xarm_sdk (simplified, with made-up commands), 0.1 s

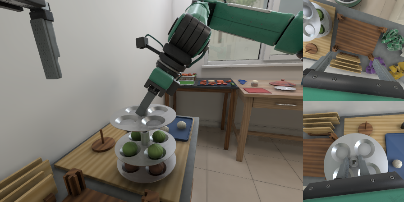R 576 -36 1026, 56 4 -83, 8 -100 0, 25. L 639 205 1151, 0 0 -100, 0 100 0, 110. Base. Camera 449 302 1164, 27 -91 -31, -96 -27 -5
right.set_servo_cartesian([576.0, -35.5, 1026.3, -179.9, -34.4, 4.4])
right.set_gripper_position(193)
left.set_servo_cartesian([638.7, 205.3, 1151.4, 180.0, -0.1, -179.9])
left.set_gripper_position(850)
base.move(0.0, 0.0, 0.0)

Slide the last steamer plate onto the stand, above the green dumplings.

right.set_servo_cartesian([575.8, -35.8, 1019.5, -179.9, -34.4, 4.4])
right.set_gripper_position(0)
left.set_servo_cartesian([638.4, 205.4, 1151.7, 179.9, -0.1, -179.9])
base.move(0.0, 0.1, 0.0)
